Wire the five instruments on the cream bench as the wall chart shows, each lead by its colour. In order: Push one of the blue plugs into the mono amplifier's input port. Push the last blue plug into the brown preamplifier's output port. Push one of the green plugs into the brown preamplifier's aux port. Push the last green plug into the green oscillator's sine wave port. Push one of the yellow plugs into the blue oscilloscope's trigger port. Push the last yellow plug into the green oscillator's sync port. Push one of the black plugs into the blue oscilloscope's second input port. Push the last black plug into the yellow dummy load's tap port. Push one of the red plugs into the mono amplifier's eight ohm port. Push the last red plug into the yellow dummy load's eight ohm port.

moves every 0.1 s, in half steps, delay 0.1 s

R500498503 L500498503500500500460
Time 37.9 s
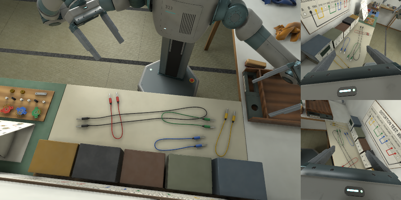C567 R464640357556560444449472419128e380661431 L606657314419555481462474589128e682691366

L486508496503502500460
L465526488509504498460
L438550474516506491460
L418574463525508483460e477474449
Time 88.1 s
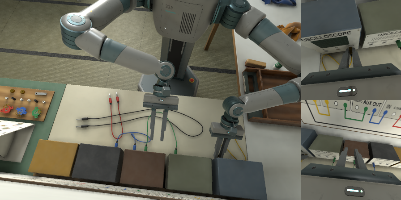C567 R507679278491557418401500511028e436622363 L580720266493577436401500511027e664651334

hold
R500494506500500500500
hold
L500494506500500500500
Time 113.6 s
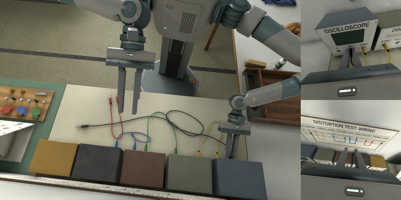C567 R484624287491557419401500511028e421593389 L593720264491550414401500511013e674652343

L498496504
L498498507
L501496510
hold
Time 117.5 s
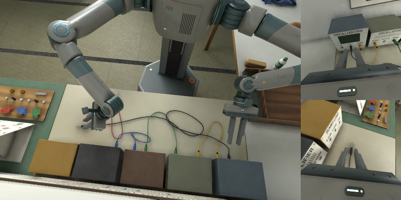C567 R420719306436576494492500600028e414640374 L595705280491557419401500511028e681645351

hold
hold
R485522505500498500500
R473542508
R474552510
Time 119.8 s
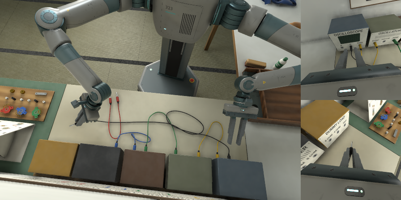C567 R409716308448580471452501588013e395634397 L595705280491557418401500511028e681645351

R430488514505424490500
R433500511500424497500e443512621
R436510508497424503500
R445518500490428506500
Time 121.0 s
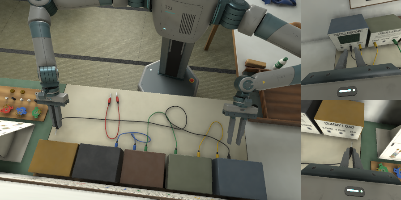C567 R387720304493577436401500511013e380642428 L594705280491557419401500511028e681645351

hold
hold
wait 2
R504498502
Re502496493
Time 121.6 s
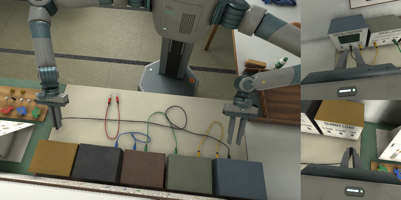C567 R387720304493576436401500511013e380642428 L594705280491557419401500511028e681645351

hold
R501498502
hold
hold
R498496483
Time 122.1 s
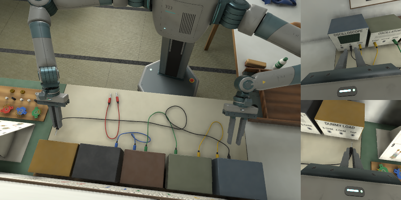C567 R387720304493576436401500511013e380642427 L594705280491557419401500511028e681644351

R498496464
R497496457
R497498463
R498498470
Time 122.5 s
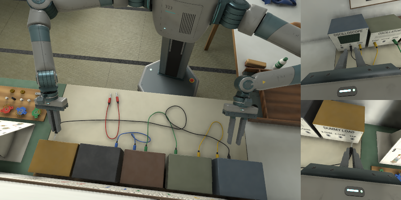C567 R386720297493577436401500511013e382642421 L594705280491557419401500511028e681644351

R498496470e514494464
R498496470
R495496467498500501500
R497496466496500501500
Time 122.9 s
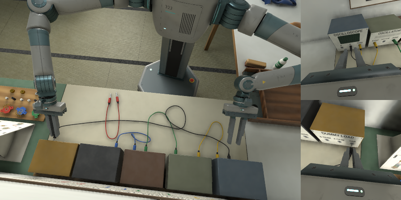C567 R386720292493577436401500510013e384641416 L594705280491557419401500511028e681645351

R495496464
R497496466
R496496461494500502500
R496496471
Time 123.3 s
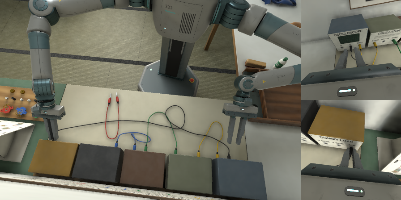C567 R385720287493576436401500510013e386642411 L594705280491557418401500511028e681645351

hold
R499496493496500501500
R501496504499500498515
R502496506
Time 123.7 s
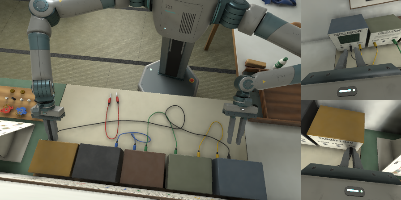C567 R385720287493577436401500510013e386642411 L594705280491557419401500511028e681645351

hold
R501498507498500501500
hold
hold
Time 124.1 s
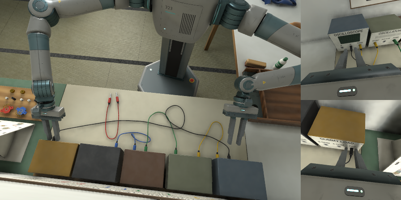C567 R386720287494577436400500510028e386642412 L595705280491557419401500511028e681645351

hold
hold
R504484510496500490500
R507468520490502477500
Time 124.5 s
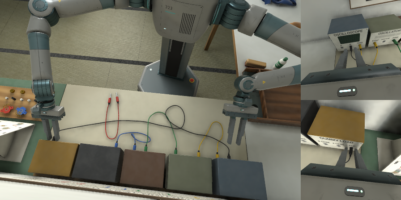C567 R386720288495576436401502510028e385642413 L594705280491557419401500511028e681645351

R512452532482504458500
R519442540474506443500
R524442543469512434500
R530448543467516431500
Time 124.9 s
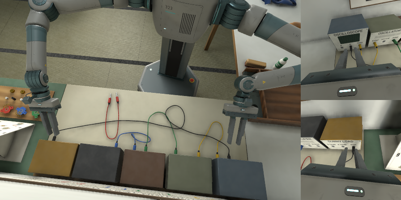C567 R388711294514565426407534512028e380647428 L594705280491557419401500511028e681645351

R535458541466522434500
R540466540468528435500
R543472537469534437500
R546478534473536439500
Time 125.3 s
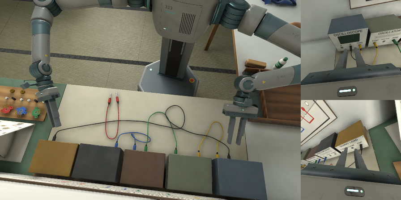C567 R396704302521538410435574516028e377654443 L594705280491557419401500511028e681645351

R545484530477536446500e496482522
R541486526482536452500e498480507
R538492523486538456500
R538494525489546454500
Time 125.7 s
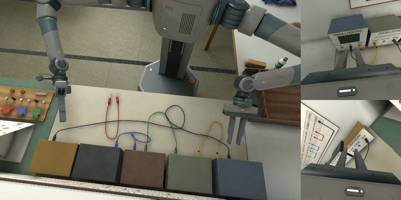C567 R402702306511524403461590518028e377651447 L594705280491557419401500511028e681645351

R541496528491552453500
R541496528496558453500
R541498528500560455500
R541500528506562455500
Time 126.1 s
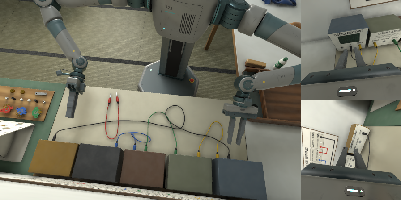C567 R409702310484521404496598522028e378652439 L594705280491557419401500511028e681645351

R541500528511564458500e525490383
R541500528517566461500e535482366 Le497496497
R542498527522564465500e545476360 Le497494497
R542500527528564465500e553472363
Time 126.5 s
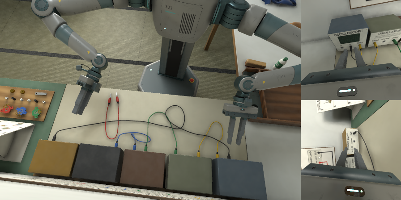C567 R417703315455538419530592526028e383650419 L594705280491557419401500511028e681644351

R542500527532562467500e562456367
R542500527536562468500e567454378 Le500504497
R542498527542560469500e566458393
R544502526548556469500e569448406
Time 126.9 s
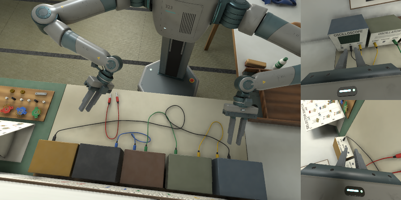C567 R424704321440563451558577528028e394643397 L594705280491557419401500511028e681645351

R544500526550552469500e571426417
R546504529553548470500e575412427
R546506532556546470500e573428434
R547508533559542470500e574444439
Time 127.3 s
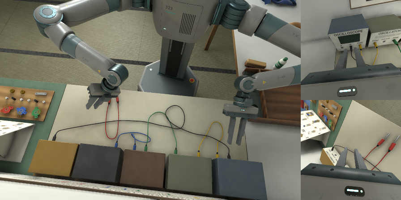C567 R432705325445583493579555529028e406629384 L595705280491557419401500511028e681645351

R549510535562536470500e568476441
R550516536563532469500e568494441
R550522539565528468500e565516441
R547528542565524468500e565536438
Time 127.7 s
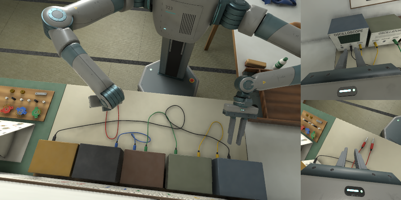C567 R441708331464585538592527527028e418626373 L595705280491557419401500511028e681645351

R543534540562520470500e556560446
R533540538553516472500e543576455
R522540531538510480500e528570471
R510534526522504489500e514548485
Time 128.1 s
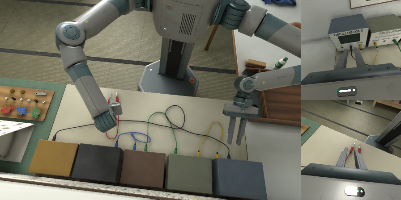C567 R447715337483572568598502521028e426637365 L595705279491557419401500511028e681645351

R503524519
R501512513
hold
hold
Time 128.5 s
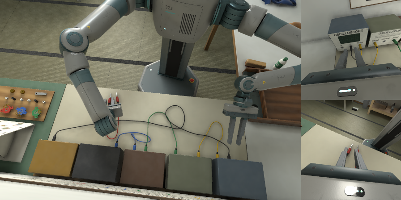C567 R448718339485569571598500521028e426640365 L595705280491557419401500511028e681645351

R498500501 L498498501
hold
R497502505499508498500
R491506514499524498500
R486516520500540500500
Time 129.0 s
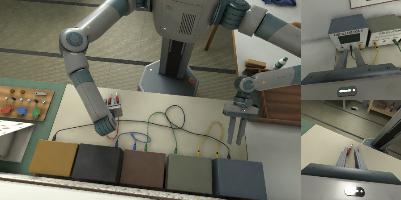C567 R447719340491569571599500513028e424641366 L595705279491557419401500511028e681645351

R484532524498548501500
R487542522498544501500
R492542515
R498536507
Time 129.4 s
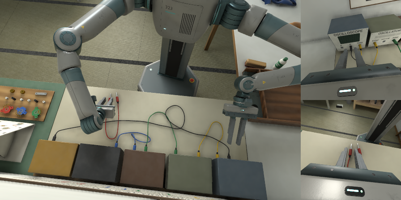C567 R445725343507570571600500490028e417646371 L594705280491557419401500511028e681645351

R500524503500502500500e509514492
R501514502499500498472
hold
hold
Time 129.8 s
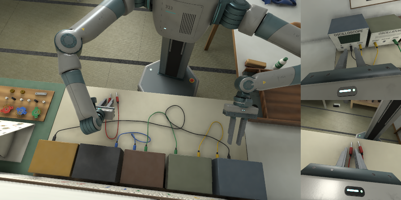C567 R445729343508570571599500490013e418647370 L595705279491557419401500511028e681644351

R498500504500500500500
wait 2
R498486501500488500500
R498472501497474500500
R497456497496454498500
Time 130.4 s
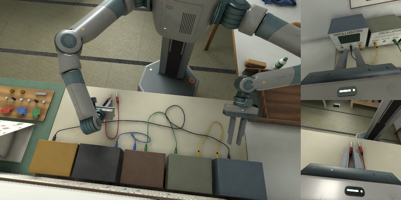C567 R445728343505570572600500494013e418646370 L594705280491557419401500511028e681644351

R498450491493438498500
R494452484492428497500e529452485
R493460480492426494500e528454486
R489468475492426491500e520458493
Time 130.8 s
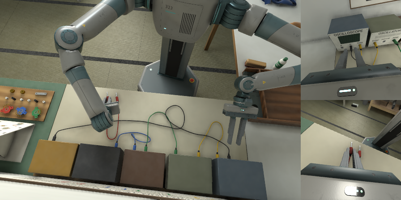C567 R444719341476573563593498537013e422637368 L595705280491557419401500511028e681645351

R489476472492426491500e515466495
R488482471495426491500e510470499
R489488469495426491500e504476502
R488492468498426491500e500476506
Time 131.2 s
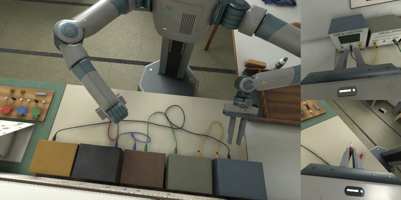C567 R443716336457577547570496571013e424631368 L595705280491557419401500511028e681645351

R488494468498426491500
R488494468499426493500
R488496468498426494500
R491496468499424496500
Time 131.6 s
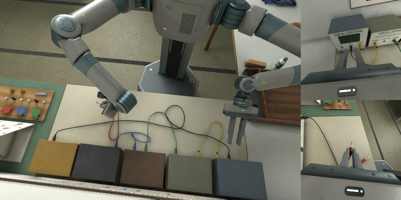C567 R441715330444580523530494595013e422627370 L595705280491557419401500511028e681645351

R491498468500424497500e476482524
R490496467500424500500e477480525
R490498467498426501500e472482529
R491500465495426504500
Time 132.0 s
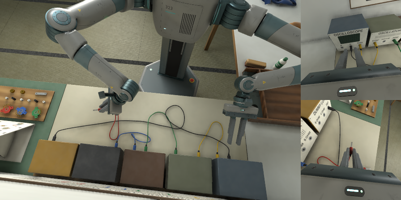C567 R439715323441581494482494598013e417623375 L595705280491557419401500511028e681645351

R491500465494426505500
R491502463492426507500
R491502463491426505500
R494506460488426505500e435522562
